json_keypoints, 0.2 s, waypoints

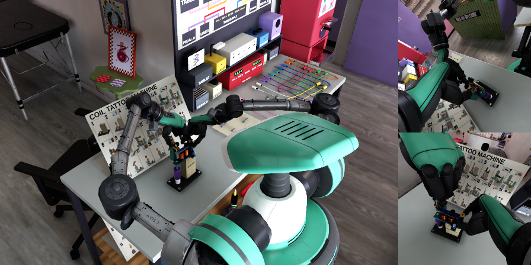R 465 -151 1060, 2 43 -90, 100 2 4, 4, tips 16 33 124, 17 59 126, 6 45 63, -10 43 56, -22 41 51. L 465 -75 1111, -2 -3 -100, 47 88 -4, 13, tips 16 -27 124, 15 -67 125, 7 -44 71, -10 -40 64, -21 -39 57. Base. Camera -223 566 1950, 51 -56 -65, -74 -67 0
{"right": {"points": [462.5, -203.0, 1168.3, 453.6, -151.3, 1059.7, 477.3, -150.8, 1060.6], "thumb": [16.3, 33.2, 123.9], "index": [16.5, 58.6, 126.3], "middle": [6.1, 45.4, 62.6], "ring": [-10.5, 42.7, 56.1], "little": [-21.7, 41.5, 51.0]}, "left": {"points": [467.3, -70.7, 1230.6, 473.1, -59.8, 1110.0, 457.4, -89.3, 1111.2], "thumb": [15.8, -27.0, 124.0], "index": [15.5, -67.3, 125.3], "middle": [6.7, -43.6, 71.3], "ring": [-9.5, -40.3, 63.8], "little": [-21.2, -39.1, 57.3]}, "base": [0.0, 0.0, 0.000]}

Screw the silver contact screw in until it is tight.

{"right": {"points": [461.7, -202.3, 1169.0, 454.6, -150.5, 1060.5, 474.6, -150.1, 1061.2], "thumb": [18.9, 49.6, 118.1], "index": [19.1, 39.6, 119.2], "ring": [-10.7, 43.0, 55.8], "little": [-21.3, 41.5, 50.9]}, "left": {"points": [466.7, -70.3, 1230.8, 472.5, -59.5, 1110.3, 456.9, -88.8, 1111.5], "thumb": [15.2, -27.2, 124.0], "index": [15.4, -66.7, 125.1], "middle": [5.7, -43.5, 73.7], "ring": [-9.6, -40.3, 65.8], "little": [-21.2, -39.3, 59.9]}, "base": [0.0, 0.1, 0.000]}
